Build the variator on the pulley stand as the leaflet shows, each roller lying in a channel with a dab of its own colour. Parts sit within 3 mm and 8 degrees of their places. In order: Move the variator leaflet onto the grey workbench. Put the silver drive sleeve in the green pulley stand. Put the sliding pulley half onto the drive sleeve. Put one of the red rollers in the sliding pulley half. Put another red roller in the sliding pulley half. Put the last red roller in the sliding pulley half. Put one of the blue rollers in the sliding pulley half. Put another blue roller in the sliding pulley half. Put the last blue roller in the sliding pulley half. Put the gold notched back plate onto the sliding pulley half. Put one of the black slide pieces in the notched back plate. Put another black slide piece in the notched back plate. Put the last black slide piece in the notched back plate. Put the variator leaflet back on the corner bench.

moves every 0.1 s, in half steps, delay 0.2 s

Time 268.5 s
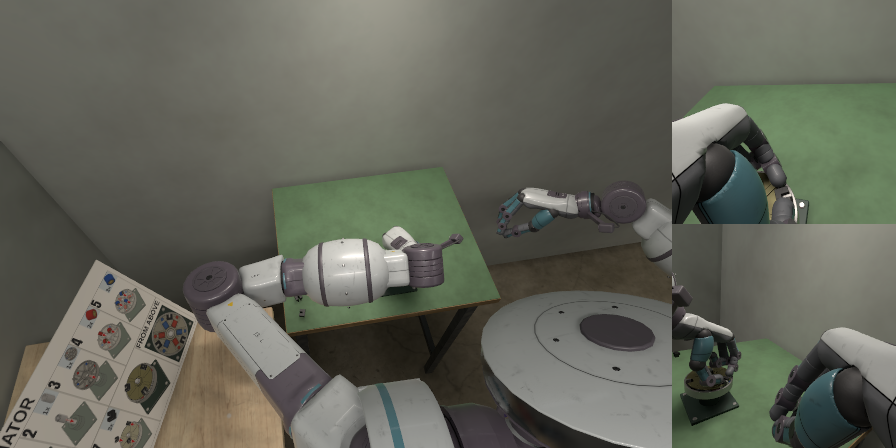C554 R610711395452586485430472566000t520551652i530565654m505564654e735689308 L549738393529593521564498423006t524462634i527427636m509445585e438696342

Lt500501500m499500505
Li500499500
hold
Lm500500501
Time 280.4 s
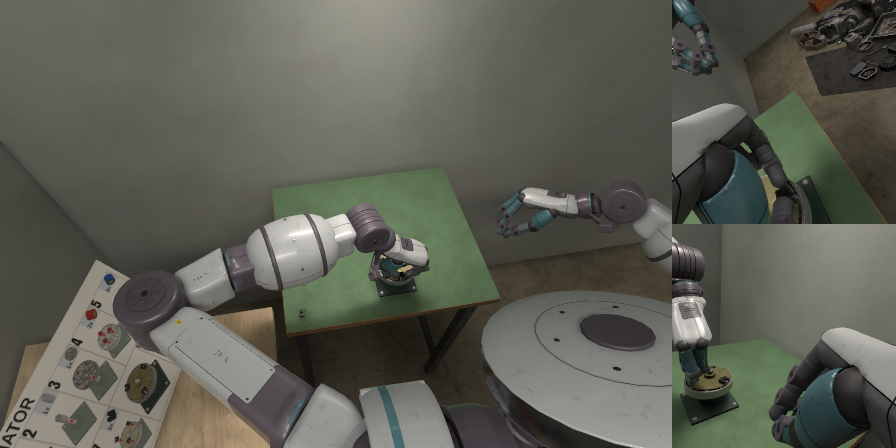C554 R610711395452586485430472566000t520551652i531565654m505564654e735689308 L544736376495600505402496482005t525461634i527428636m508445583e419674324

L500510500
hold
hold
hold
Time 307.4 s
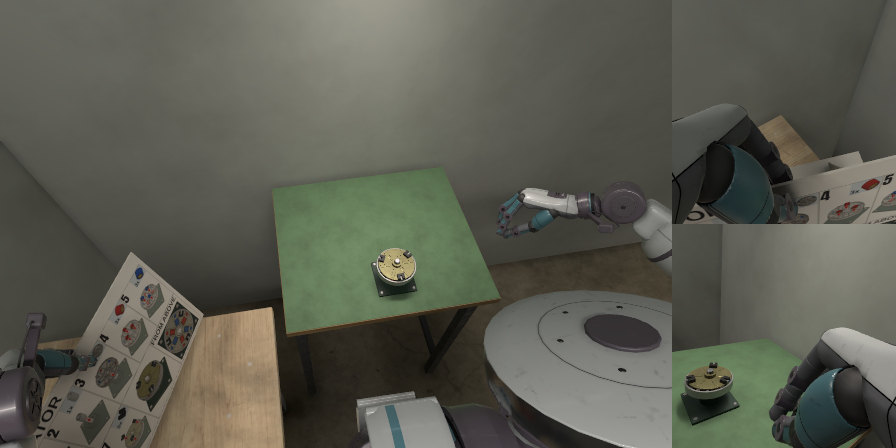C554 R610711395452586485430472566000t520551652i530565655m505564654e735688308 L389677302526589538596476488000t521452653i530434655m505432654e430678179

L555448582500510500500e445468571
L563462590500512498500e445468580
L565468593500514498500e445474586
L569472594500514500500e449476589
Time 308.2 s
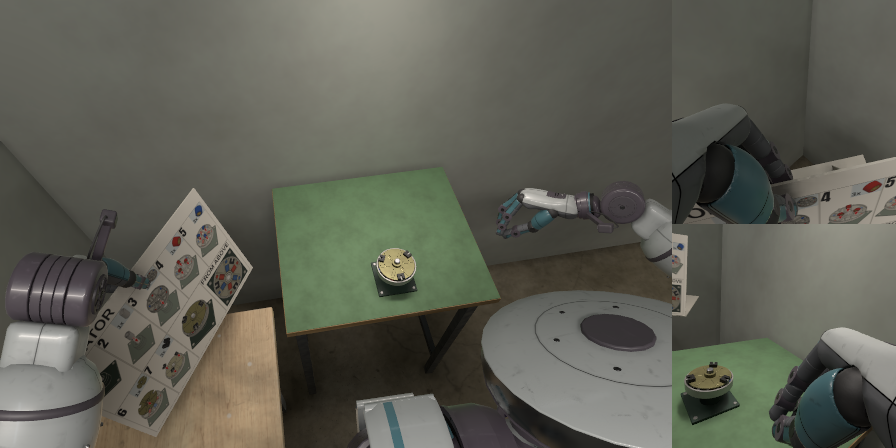C554 R610711395452586485430473566000t520551652i530565655m505564654e735689308 L412663335532589532593476473000t521452653i530434655m505431654e410667209

L576490589500520500500
L578492588500520500500
L578494588500520500500
L581496586502522498500
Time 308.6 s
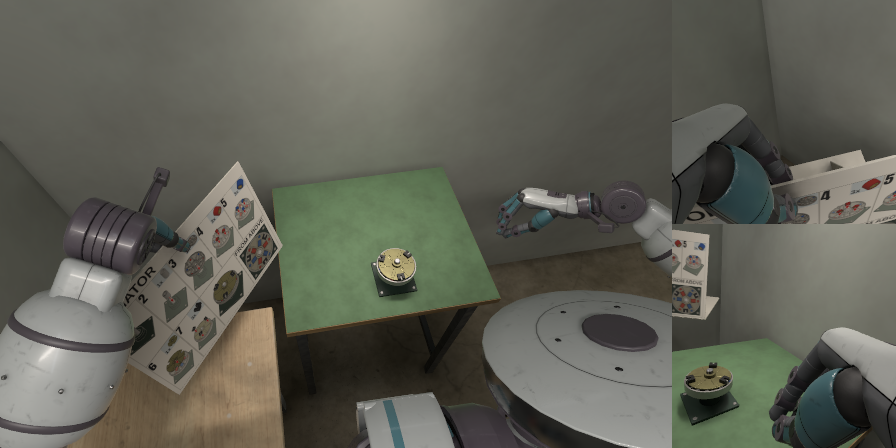C554 R610711395452586485430473566000t520551652i530565655m505564654e735689308 L427661354536589528589476461000t521452653i530434655m505431654e403661228

L581498584502524498500
L584500583502524498500
L586504581500524500500
L586506581500526500500t503490497
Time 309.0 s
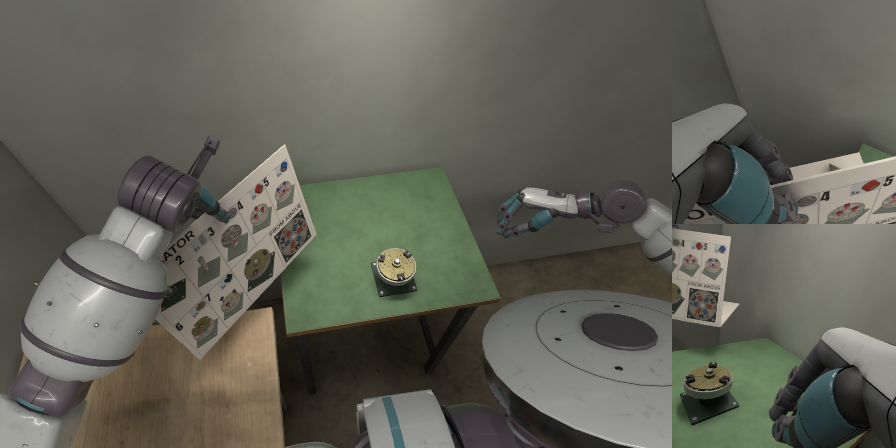C554 R610711395452586485430473566000t520551652i530565655m505564654e735689308 L444660371541589522581476447000t521452653i530434655m505431654e399657249

L586506581502526500500
Re502500500 L587508577502526498500e511488597
L589510576502526498500e515488596
L590514574500528500500e519490595
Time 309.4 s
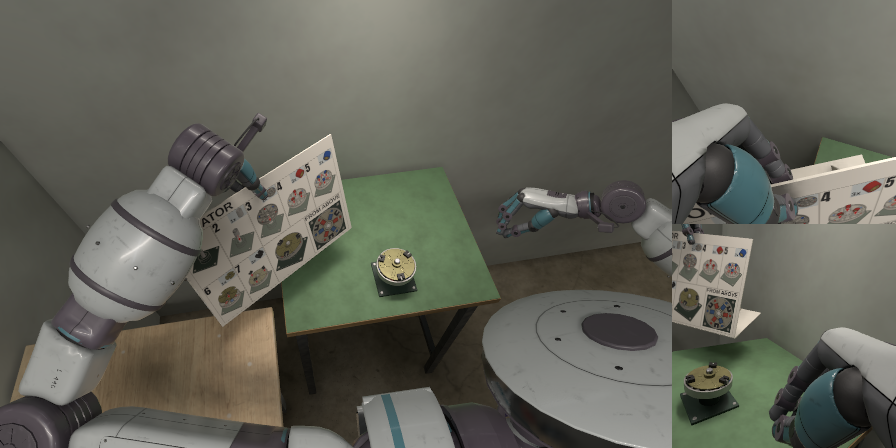C554 R610711395452586485430473566000t520551652i530565655m505564654e735689308 L461662387543589514571476434000t522452653i530434655m505431654e400655270

L592516574502530500500e523494596
L593522570500530498500e526500592
L593524568500530498500e530500591
L594528565502530498500
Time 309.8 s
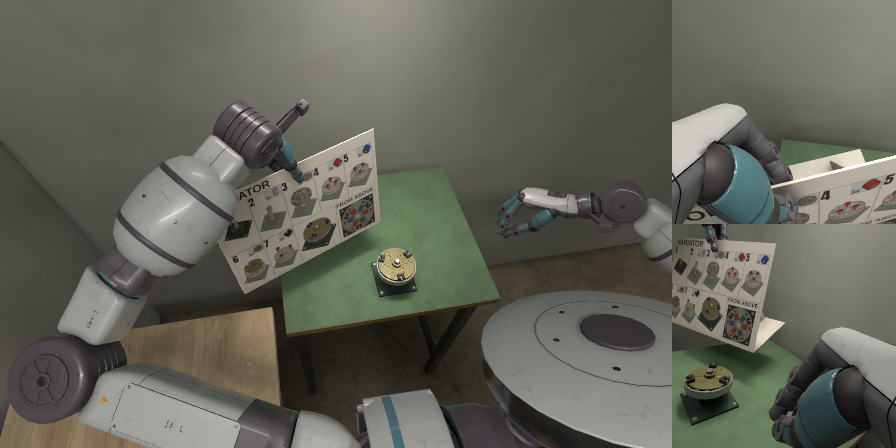C554 R610711395452586485430473566000t520551652i530565655m505564654e735689308 L480665402545589505556476421000t522452653i530434655m505431654e403653291

L595532559502532500500
L593542552502532500500
L588546545502530498500
L577552532500526498500e529518554
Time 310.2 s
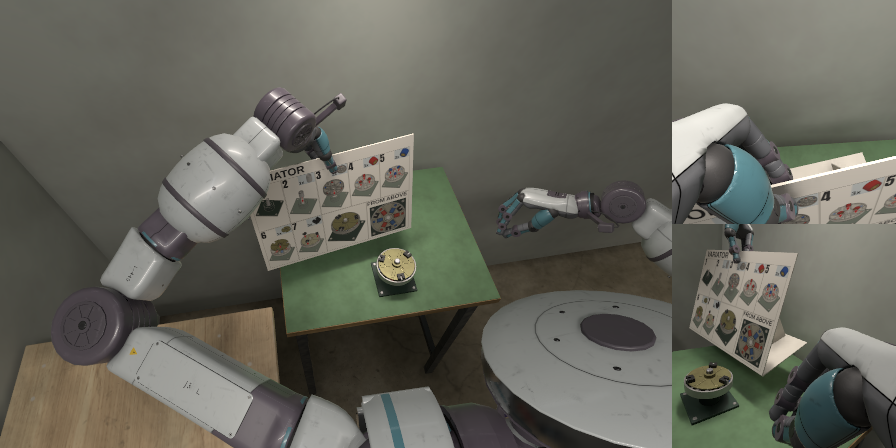C554 R610711395452586485430473566000t520551652i530565655m505564654e735689308 L499671414545589495537476410000t522452653i530434655m505431654e410654309

L561552518500522498500e524516540
L544550504500516498500e510520519
L528548494502510498500e505522507
L513540489m501504498e497516495
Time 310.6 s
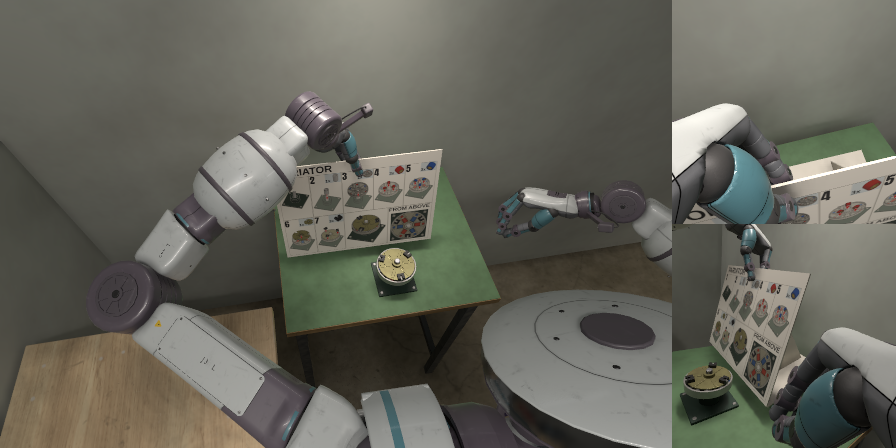C554 R610711395452586485430473566000t520551652i530565655m505564654e735689308 L514682420544589486520475405000t522452653i530434655m505431654e417658322

L504530491500502500500
L497518503496500499500
L498510518492500498500
L494510534486500497500
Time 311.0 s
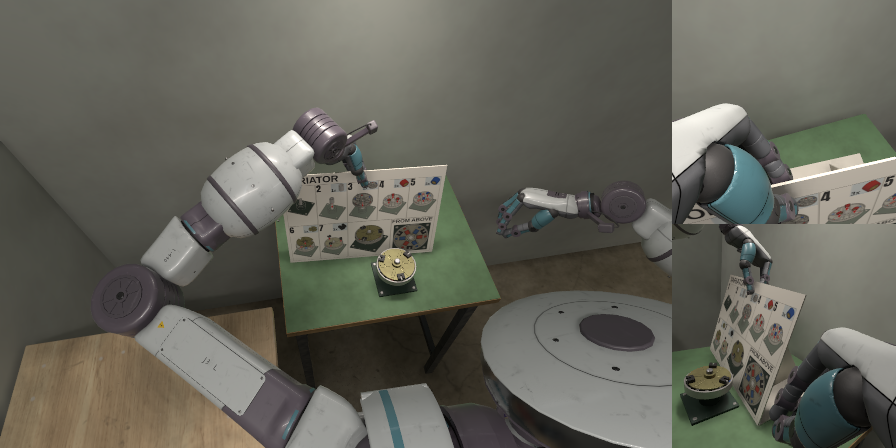C554 R610711395452586485430472566000t520551652i530565655m505564654e735689308 L517690419544589485517476405000t522452653i530434655m506432654e417661322

L493514541482500498500
L490518551480500497500
L492520554478500497500
L491520549479500495500e535500545
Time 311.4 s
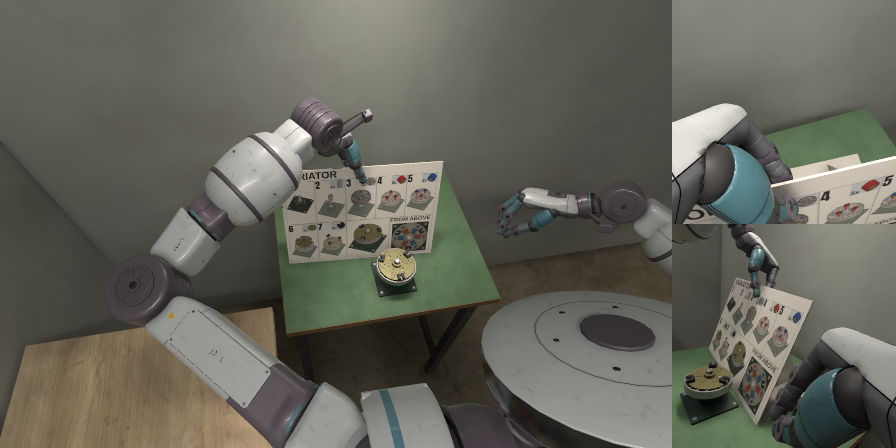C554 R610711395452586485430472566000t520551652i530565655m505564654e735689308 L516692425545586476516466407000t522452653i530434655m506432654e420662327

L493518541482500496500
L495514532488498499500
L497512522492500500500
L498506510496500499500
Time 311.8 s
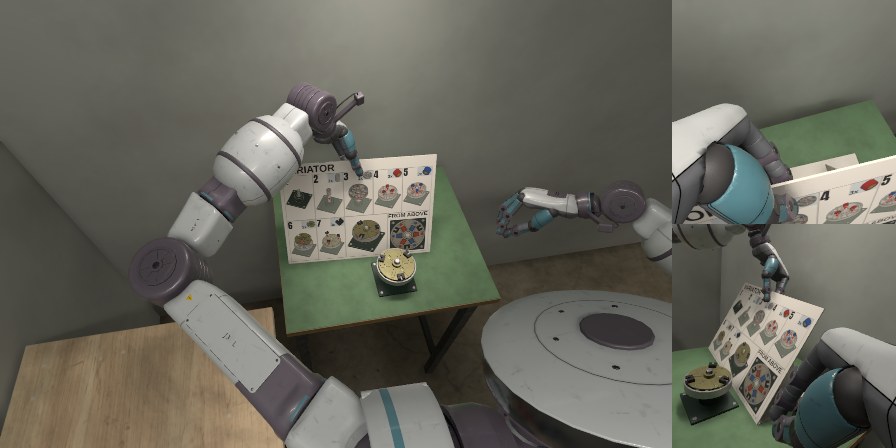C554 R610711395452586485430473566000t520551652i530565655m505564654e735689308 L514696434548580464515453413000t522452653i530434655m506432654e427663336

hold
hold
hold
L500500500
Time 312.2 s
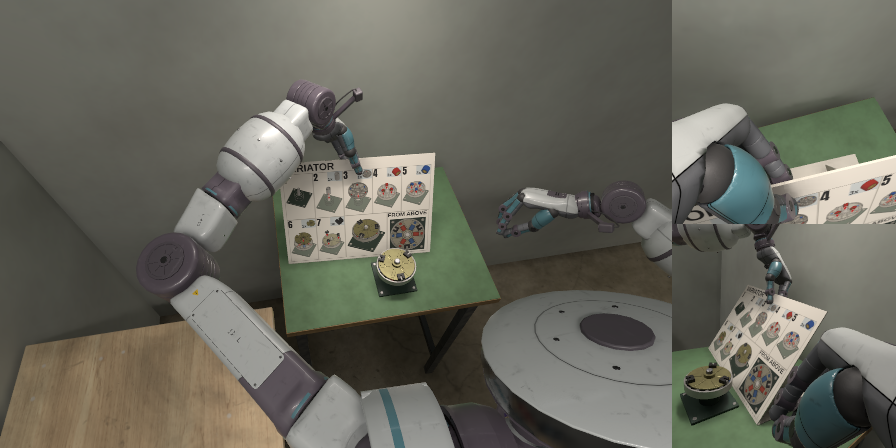C554 R610711395452586485430472566000t520551652i530565655m505564654e735689308 L514697436548579462515450415000t522452653i530434655m506432654e429664339

L500502502
L500506502
L500510500
L500516500
L500500500
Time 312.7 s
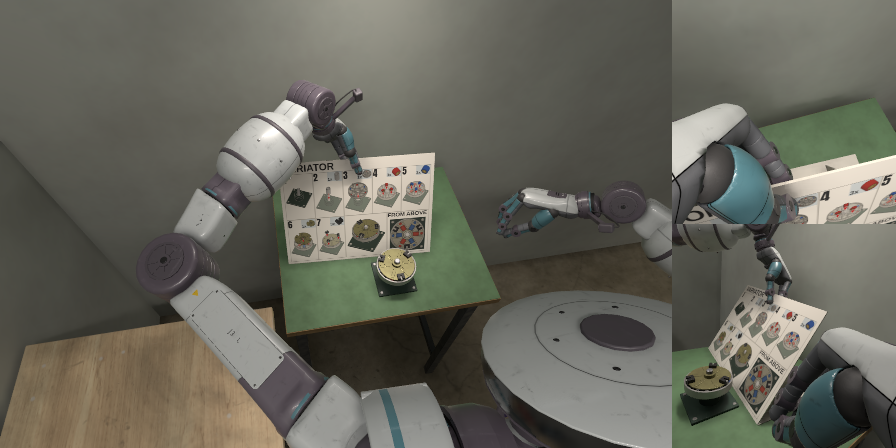C554 R610711395452586485430472566000t520551652i530565655m505564654e735689308 L514697436548579462515450415000t522453653i530434655m506433653e429664339

hold
hold
hold
L500498500
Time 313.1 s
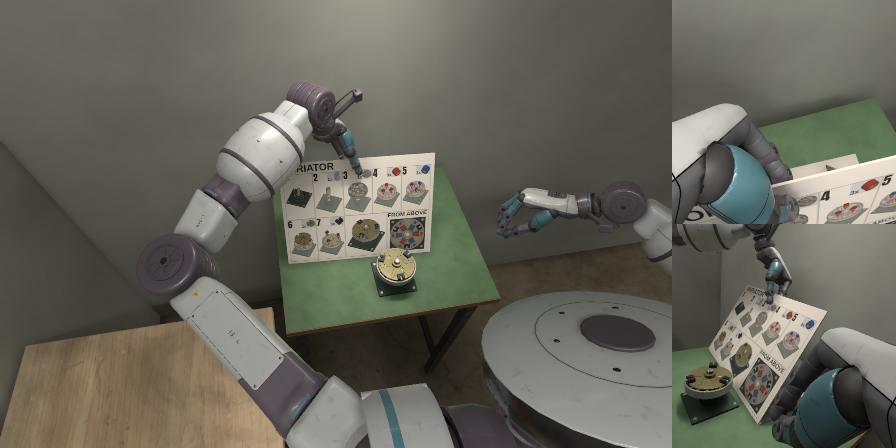C554 R610711395452586485430472566000t520551652i530565655m505564654e735689308 L514697436548579462515450415000t523453653i530435655m506433653e429664339

hold
L500500500t501494499i500503499m500501500
Lt501500500i500501500m500501500
Lt500501500i500499500m500499500
hold
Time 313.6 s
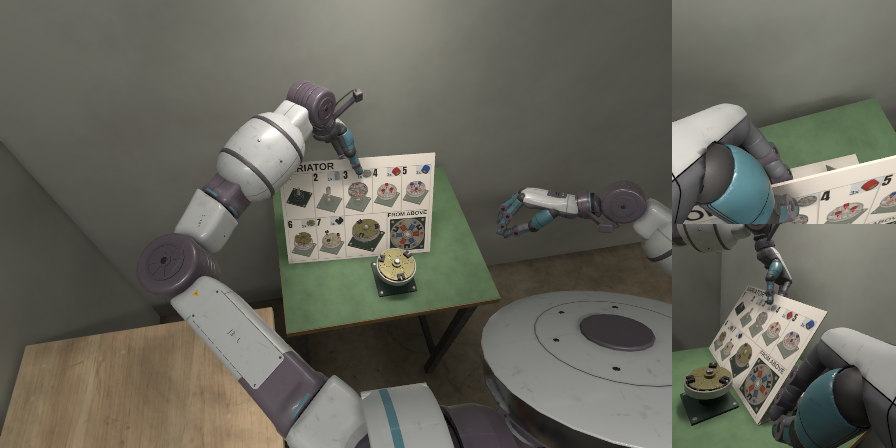C554 R610711395452586485430472566000t520551652i530565655m505564654e735689308 L514697436548579462515450415000t523453653i530434655m506432654e430664339

Lt500501500i500499500m500499500
Li500499500m500498500
Lt500505500i500495500m500495500
Lt499508500i500488500m500491500
Lt499511500i500486500m500488501
Lt499512500i500487500m500487501
Lt500512500i500489500m500488501
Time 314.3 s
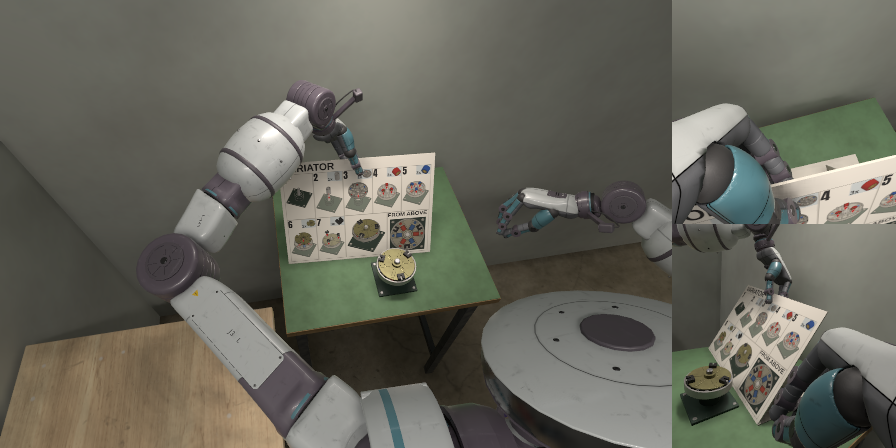C554 R610711395452586485430472566000t520551652i530565655m505564654e735689308 L514697436548579462515450415011t522459653i530428655m506427654e429664339

Lt500512500i500489500m500488500
Lt500511500i500489500m500489500
Lt500511500i500489500m500489500
Lt500512500i500489500m500489500
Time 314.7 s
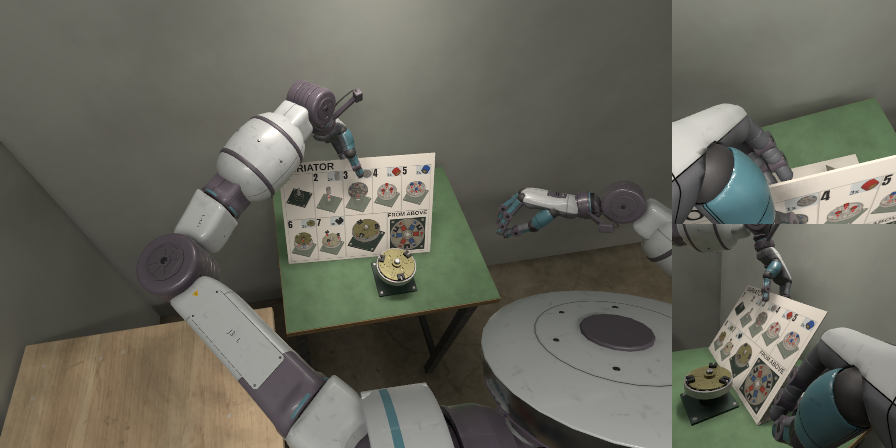C554 R610711395452586485430472566000t520551652i530565655m505564654e735689308 L514697436548579462515450415041t521473654i530412655m506411655e429664339

Lt500508500i500491500
hold
hold
hold
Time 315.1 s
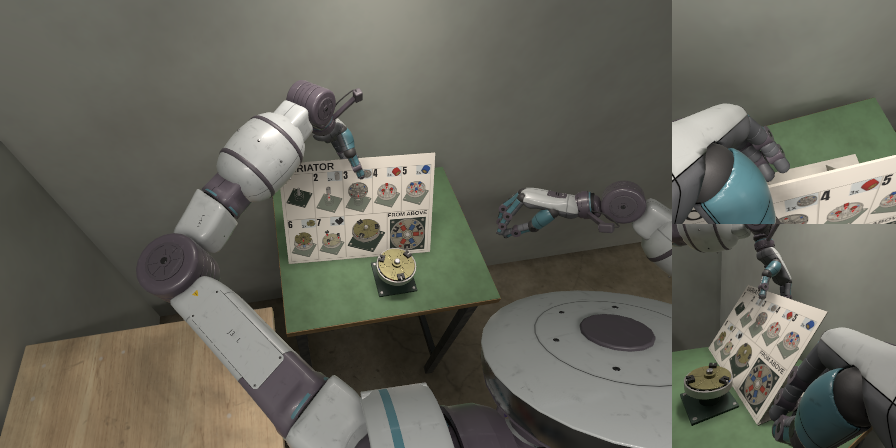C554 R610711395452586485430472566000t520551652i530565655m505564654e735689308 L514697436548579462515450415067t521486654i530399655m506398655e429664339

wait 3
L500498502
L499494504
L499488506
L498482510
L497478512
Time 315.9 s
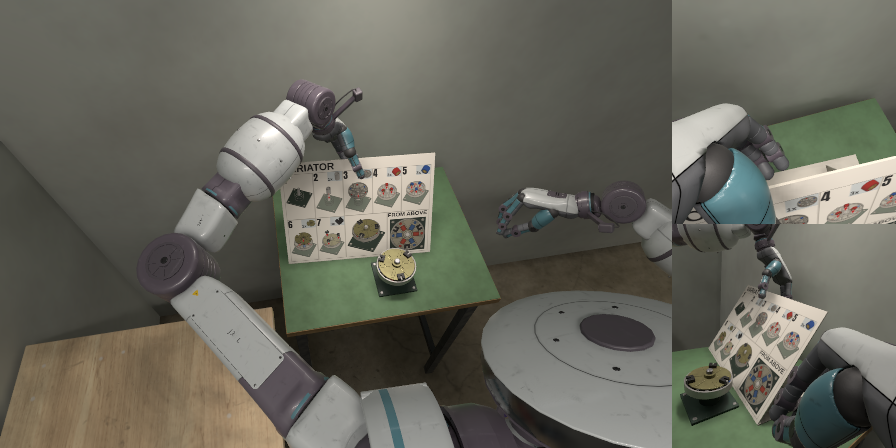C554 R610711395452586485430472566000t520551652i530565655m505564654e735689308 L514697436548579462515450415070t521487654i530397655m506397655e430664339

L499472514
L498468516
L498462518
L500460510
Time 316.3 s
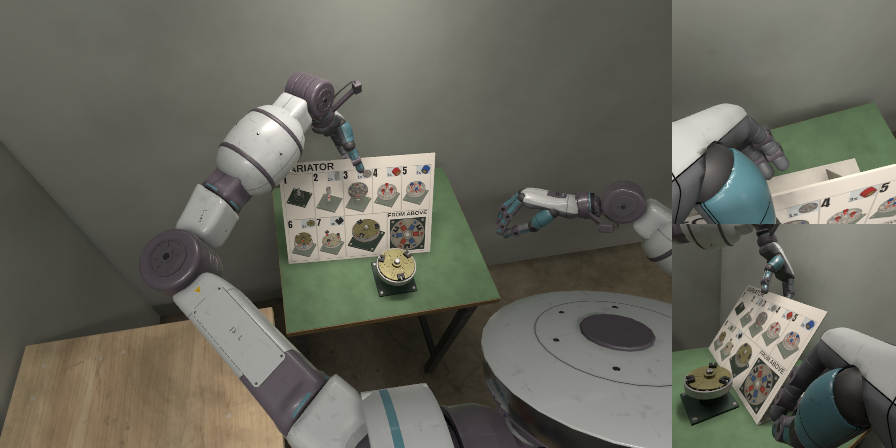C554 R610711395452586485430472566000t520551652i530565655m505564654e735689308 L513693439548579462515450415070t521487654i530397655m506397655e431662341

L500454498e503476503
L499450487e497468495
L491448486502498502500e495474493
L478448472e482482479
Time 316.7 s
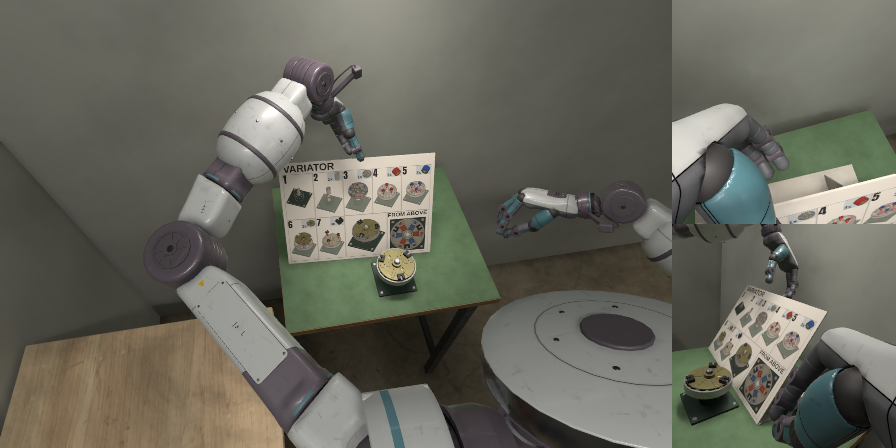C554 R610711395452586485430472566000t520551652i530565655m505564654e735689308 L513685441548579462515450415070t521487654i530397655m506397655e433659343

L462456452504496501500e459488454
L446470430504496501500e443492434
L443474419504496499500e438498422
L444490411502498498500e441504419
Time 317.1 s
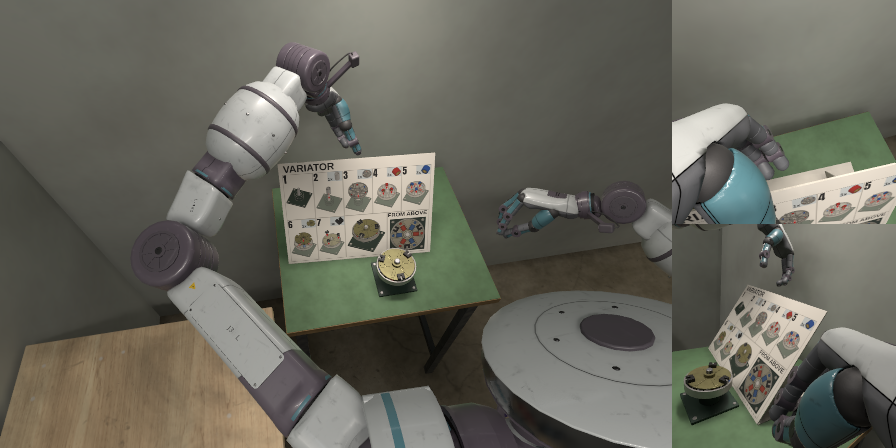C554 R610712395452586485430472566000t520551652i530565655m505564654e735689308 L509675435548580464517452414070t521487654i530397655m506397655e429654338

L451502411
L455502412
L457518410
L460514413496502499500
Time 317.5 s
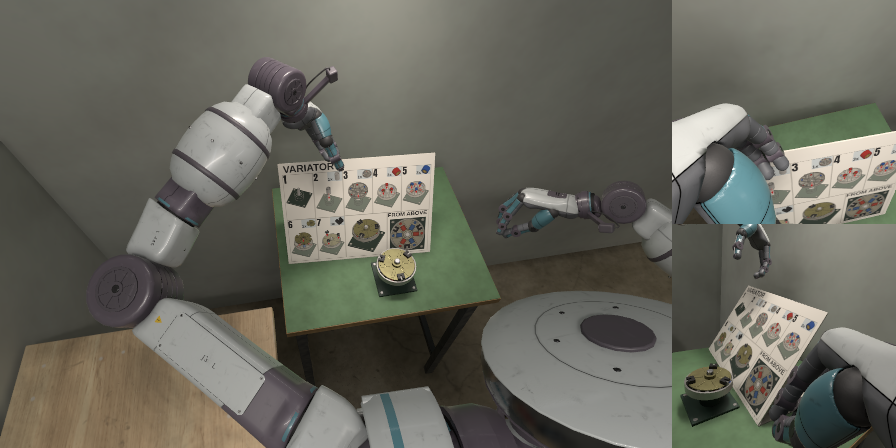C554 R610710395452586486430472566000t520551652i530565655m505564654e735688308 L498671418549581468519455413070t521487654i530397655m506397655e417654321

L465514418496504501500
L474516426494504501500
L481516438494504499500
L484514451494504499500e482500453
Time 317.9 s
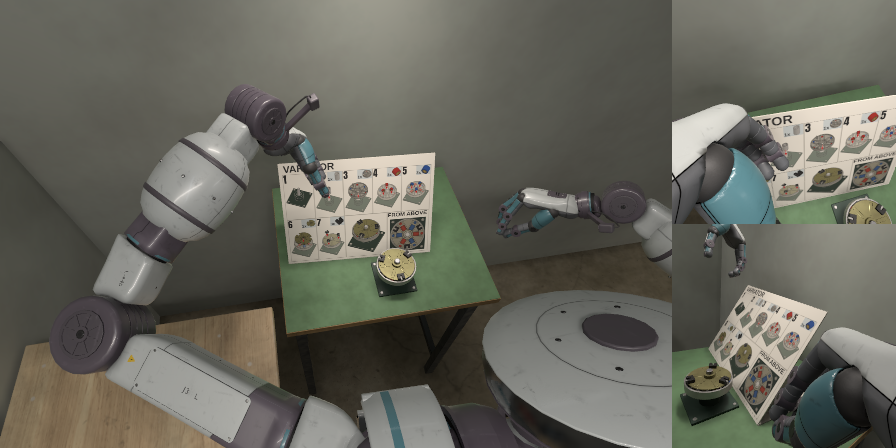C554 R610711395452586485430472566000t520551652i530565655m505564654e735688308 L490674401549581467518454413070t521487654i530397655m506397655e408657305

L488512462496504499500
L493506476
L498502489498502500500
hold
